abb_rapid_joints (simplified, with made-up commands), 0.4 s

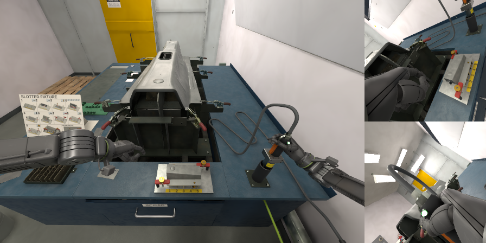R joints 38 71 -70 72 34 63 131, 517 -370 1060, 14 97 20, 98 -16 14, 0, tips 12 39 100, 16 45 102, 4 30 98, -9 41 100, -23 70 92. L joints 114 69 -124 137 60 -48 48, 422 182 1046, 0 0 -100, -86 51 0, 0, tips 28 -66 79, 24 -92 102, 5 -34 54, -8 -32 50, -19 -31 46. Torso joints 796. Base. Head 0 40. Camera 140 -2 1475, 76 0 -65, 0 -100 0
T_ROB_R: MoveAbsJ [37.9,71.0,-69.7,72.0,34.2,63.3,131.5], v10, fine, tool0;
T_ROB_R: g_MoveTo 0.0;
T_ROB_R: Set_thumb [12.1,38.8,100.3];
T_ROB_R: Set_index [15.9,45.0,101.7];
T_ROB_R: Set_middle [4.3,30.0,98.4];
T_ROB_R: Set_ring [-9.4,41.0,99.7];
T_ROB_R: Set_little [-23.4,69.6,92.3];
T_ROB_L: MoveAbsJ [114.0,69.1,-123.9,136.6,60.1,-47.8,48.4], v10, fine, tool0;
T_ROB_L: g_MoveTo 0.0;
T_ROB_L: Set_thumb [27.6,-65.6,79.2];
T_ROB_L: Set_index [24.2,-92.3,101.6];
T_ROB_L: Set_middle [4.5,-33.6,53.8];
T_ROB_L: Set_ring [-8.0,-31.5,49.5];
T_ROB_L: Set_little [-18.5,-31.3,45.8];
Set_torso [795.6];
Set_base [0.0,0.0,0.0];
Set_head [0.0,40.1];

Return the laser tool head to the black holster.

T_ROB_R: MoveAbsJ [37.4,70.0,-69.9,70.6,33.8,63.9,130.8], v20, fine, tool0;
T_ROB_R: Set_thumb [13.3,61.2,88.0];
T_ROB_R: Set_index [16.9,29.9,93.9];
T_ROB_R: Set_middle [4.3,27.3,97.1];
T_ROB_R: Set_ring [-9.5,41.2,99.8];
T_ROB_R: Set_little [-23.1,69.7,92.3];
T_ROB_L: MoveAbsJ [114.0,69.3,-123.9,136.7,60.0,-47.8,48.4], v10, fine, tool0;
T_ROB_L: Set_thumb [27.8,-66.1,79.1];
T_ROB_L: Set_index [24.6,-92.1,101.6];
T_ROB_L: Set_middle [4.6,-34.3,54.0];
T_ROB_L: Set_ring [-8.1,-31.6,49.4];
T_ROB_L: Set_little [-18.7,-32.0,45.5];
Set_base [0.0,0.1,0.0];
Set_head [0.1,40.1];
